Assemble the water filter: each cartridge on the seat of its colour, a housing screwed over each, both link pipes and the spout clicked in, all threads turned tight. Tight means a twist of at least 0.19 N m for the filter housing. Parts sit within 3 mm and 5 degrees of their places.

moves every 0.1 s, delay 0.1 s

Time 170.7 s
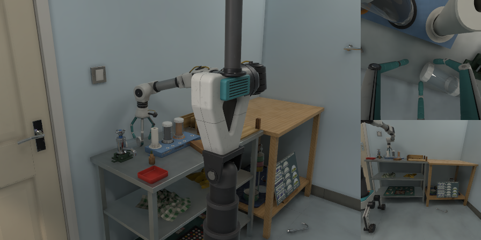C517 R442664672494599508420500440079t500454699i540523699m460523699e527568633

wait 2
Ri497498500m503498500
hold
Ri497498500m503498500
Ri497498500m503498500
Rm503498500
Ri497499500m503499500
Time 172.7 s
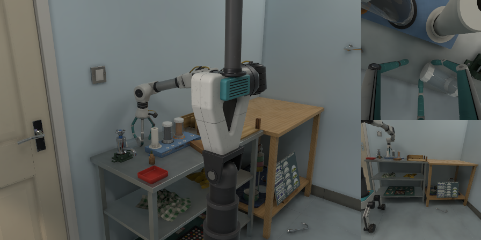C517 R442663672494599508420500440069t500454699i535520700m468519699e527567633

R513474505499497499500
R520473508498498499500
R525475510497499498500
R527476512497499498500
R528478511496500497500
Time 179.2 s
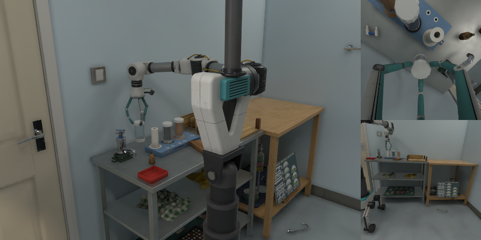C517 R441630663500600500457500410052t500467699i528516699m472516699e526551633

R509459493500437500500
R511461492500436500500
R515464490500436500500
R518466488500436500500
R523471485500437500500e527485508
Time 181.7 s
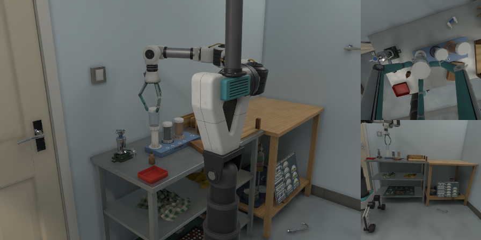C517 R463614651500600502600500503052t500467699i527516699m472516699e552544641

R500539499
R500536498
R500531498
R500525498
R500519498
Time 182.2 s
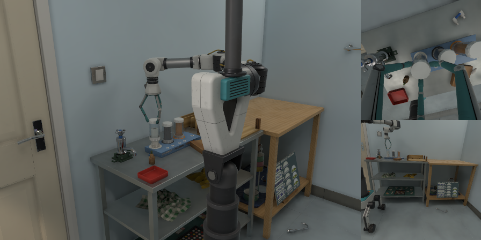C517 R463630651500600502600500503052t500467699i527516699m472516699e552551642

R500515498
R500510498
R500507498
hold
hold
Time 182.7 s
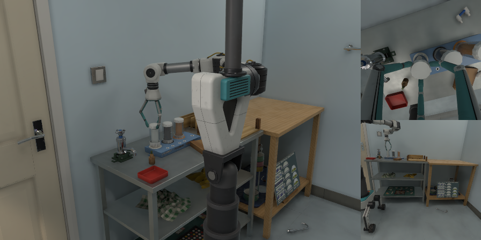C517 R463635651499600502600501503052t500467699i528516699m472516698e551553642

Ri483492495m514493497
hold
hold
R501504498500521500500e501498500
R501504498500543500500
R501504498500560501500
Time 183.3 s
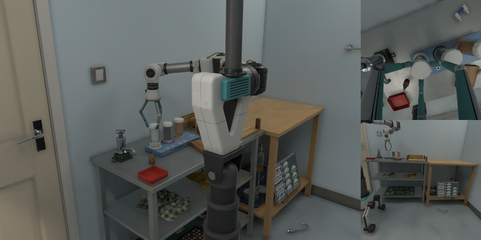C517 R463636650500600502599500485052t500467698i528516698m472517698e551552642

R500500499500566501500
R500500500500568501500t500509499i482491496m514490497
R500500500500568501500
R500500499501568501500
R500500499501568501500
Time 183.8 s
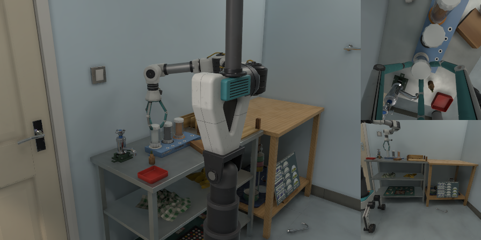C517 R463636651500600502545501411052t500468699i528517698m472517699e551552642

R500500499500569501500t500508498i484492496m513491497
R500500500500569502500e501498500
R500500500500569502500i486493496m513492497
R500500500500568501500i484492496m514491497
R500501499500568501500t500509498i482491495m514490496
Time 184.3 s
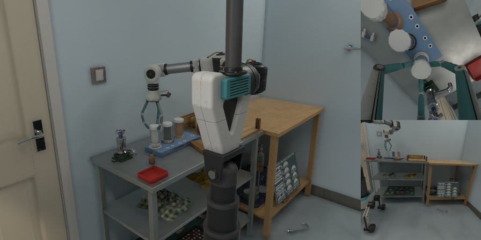C517 R463636650499600502452501412052t500468699i528517698m472517699e551552642

R500500500500568501500
R500500500500569501500
R500500500500565501500i482492496
R500500500500547501500
R500500500501526500500
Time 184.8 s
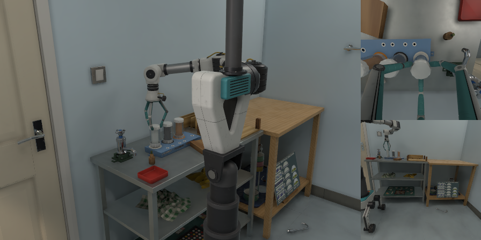C517 R463636650500600501401500484052t500467698i528516698m472516699e551552642

R500500500501511500500
hold
hold
hold
R501500500500498500500t500505499i491496498m507496498
R501500500500493500500t500499500i500500501m500500501
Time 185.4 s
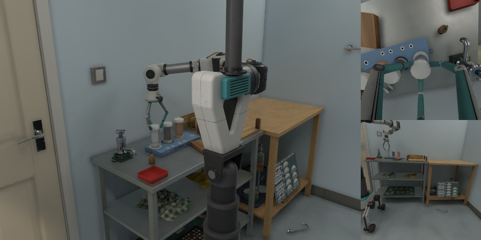C517 R463636650500600502400500493052t500467698i528516698m472516699e551552642

R501500500500474500500i501500500m499501500
R500500500500453499500t500498500i501501500m499501500
R500500499501437499500t500498500i501500500m498501500
R500499499501431499500t500498500i501500500m498501500
R501498499501429499500i501499500
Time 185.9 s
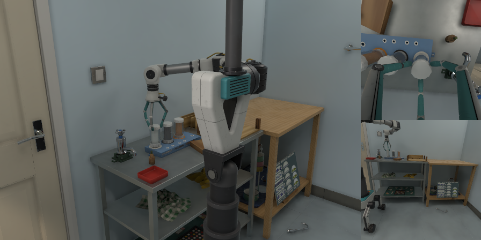C517 R463637651500600502417501444058t500464698i530519699m470517699e551553642

R501498499500428498500
R500498498500427498500e498498500
R499498498500427499500m499501500
R499498498501428499500i501500500
R500498498500428499500
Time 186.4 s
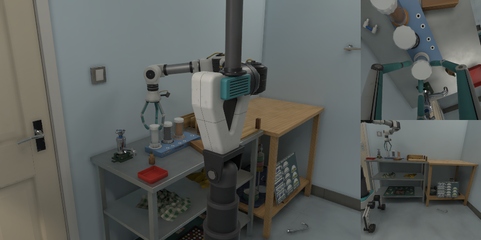C517 R463637651500600502506502400060t500463698i531518699m468518699e551553642

R500498499500428499500t500499500i501501500
R500499499500427499500t500499501
R500499499500427499500t500498501i501501501m499501501
R501499498501428499500
R501499498501428499500e500499500
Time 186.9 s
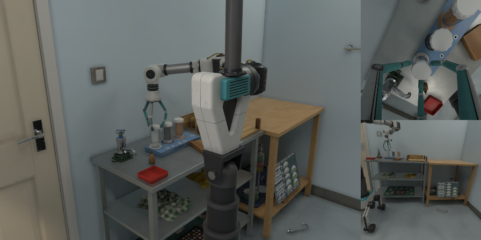C517 R463636651500600501589501454063t500462699i533519699m467519699e551554642

R500499498501428499500
R500499499500427499500
R500499498500427498500
R500499499500428498500
R500498498500428499500
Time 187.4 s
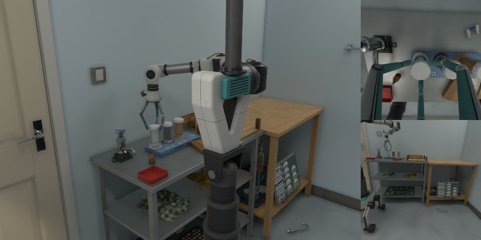C517 R463637651500600502585499553064t500462699i533519699m467519700e551553642

R500498498500428499500
R500498499500427499500
R500499499500427499500e501499500
R500499499500428499500
R500499498500428499500
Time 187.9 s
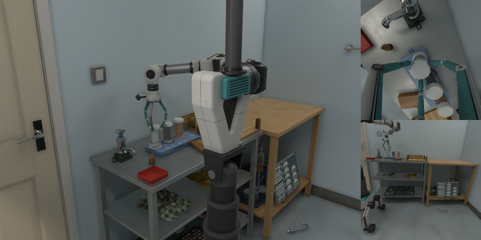C517 R463637651500600502498498600064t500462699i533519699m467519700e551553642

R500498498501428499500
R500499498501427499500
R500499499501431499500
R500499498500450499500
hold
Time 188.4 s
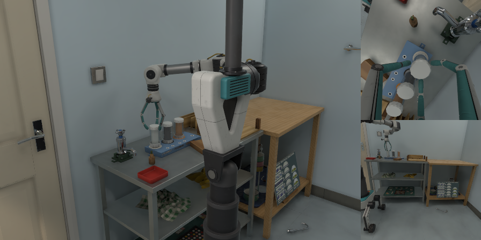C517 R463637651499600502415498552064t500462699i533519699m467519700e552554642

R500499498500490499500
hold
hold
hold
R501498499500502500500t500505500i496497500m505497500
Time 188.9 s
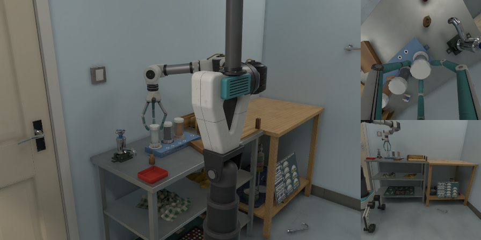C517 R463637651500600502408499538064t500462699i533519699m467519700e551554642

R501498499500503500500
R500498499500505500500t500505500
R500499498500509500500t500504499i494497499m506497498
R500499498500526501500t500509498i487493497m511493497
R500499498500546501500t500513497i482491495m516490495e501498500
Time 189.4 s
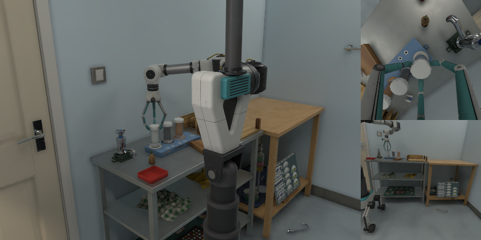C517 R463637651500600502413499549054t500466699i529516699m472516699e551554642

R500498499500562501500t500512497i484492496m514491496
R500498499500569501500t500510498i486493497m512492497
R499498499501572501500t500509498i487493497m511493497
R500498499501572502500i488494497
R499498499501572502500t500509498m510494497
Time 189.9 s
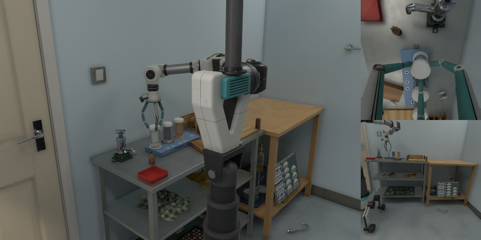C517 R463637651500600502488498599053t500466699i528516699m472516699e551554642

R500498499500572502500t500510498i488494497m512493497
R499498499500572502500t500511498i487493497m513493497e501499500
R499498499500572501500t500512498i486492497m515492497
R499498499500572501500
R499498499501572501500t500511498i487493497m514493497
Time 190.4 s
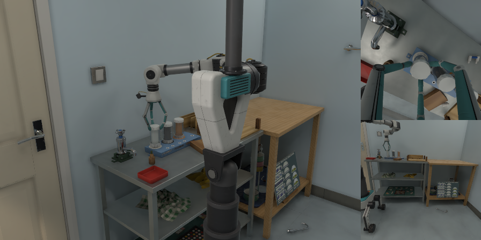C517 R463637650500600501579499562052t500467699i528517699m472516699e551553642

R500499500501573502500t500509498i489493497m512493497
R500499500501573502500t500507498i490493497m511494497
R500499500501573502500t500507499i491494498m510495498e501499500
R500499500500572502500t500506499i492494498m510495498
R500498500500572501500t500508499i490493497m512493497
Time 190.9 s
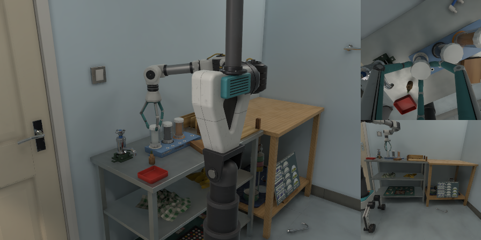C517 R463637650500600502593501464053t500467699i528517700m472517699e551553642

R500499500500572501500i490492497
R500499500501572501500t500507499
R500499500501572501500t500506499i490493497m510494498
R501499500501572501500i491493497m509494498e501498501
R501499500501573501500t500505499i491494497m508494498
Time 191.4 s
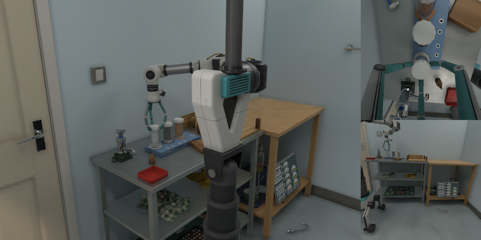C517 R463637650500600502518501402053t500467699i529517699m472517699e551554642

R501498500500573501500
R501498499500572501500t500506499i489493498m509492498
R501498499500572501500t500508498i487492497m511491497
R501499499501572501500i486492496
R500499499501572501500i487492497
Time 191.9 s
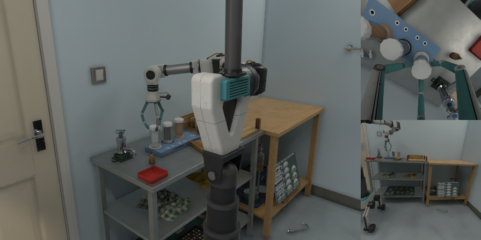C517 R463637651500600502425501434053t500468699i529517699m472517699e551553642

R500498499500569501500
R500498499500550501500t500509498i486492496m512491497
Rt500510498i484492496m513491497
hold
Ri484493496m512491497
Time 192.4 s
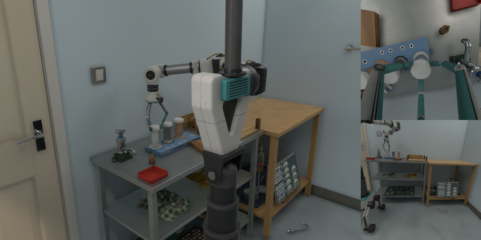C517 R463637651500600502400500492053t500467699i529516699m473516699e551554642

hold
hold
R500498499500499500500t500505499i492496499m506496499
R500498499500494500500t500499500i500499500m501500500
R500498499500474500500i501500500m499501500
R500498499501453499500t500499500i501501500m499501500
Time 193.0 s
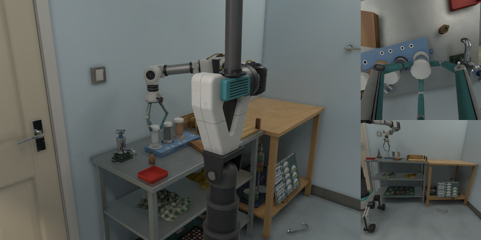C517 R463637651500600501401500488055t500466699i530517699m472517699e551554642

R501499498501437499500t500498500i502501500m498501500
R501499498501431498500t500497500m497501500
R501499498500429498500t500498500i502500500
R500499498500428498500t500499500m497502500
R499499498500428499500t500499500e500500500
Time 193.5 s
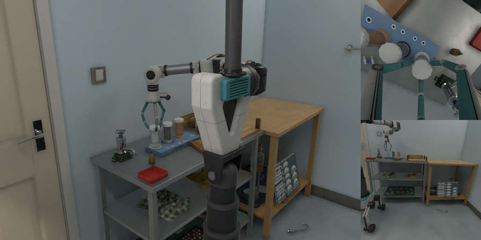C517 R463637651500600502446502416061t500463699i532519699m469518699e551554642

R500499498500427499500m498501500
R500498499500427499500
R500498499500428499500
R500499499500428499500
R500499498501428499500
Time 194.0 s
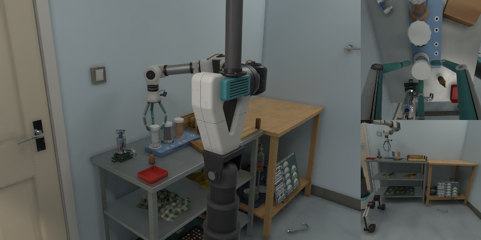C517 R463637651500600501545501411063t500462699i533519699m467519699e551555642

R500499498501428499500
R500498498501428499500
R500498498500427498500e500500500
R500499498500427498500
R500499499500427498500
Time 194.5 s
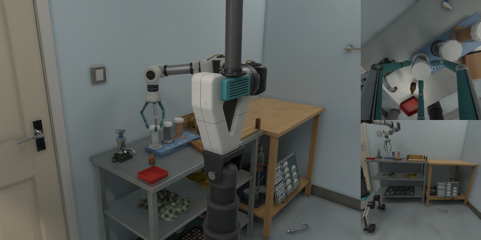C517 R463637651500600502600500493063t500462699i533519699m467519699e551555642

R500498499500428499500
R500498499500428499500e501499500
R501499498500428499500
R500498498500428499500
R500499498500428499500
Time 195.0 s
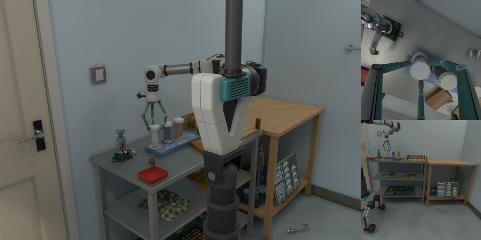C517 R463637651500600502557499582063t500462699i533519699m467519699e551554642

R500499499500428499500
R500499499500428499500
R500498499500427498500
R500498498501427498500
R500499498501427499500e500499500
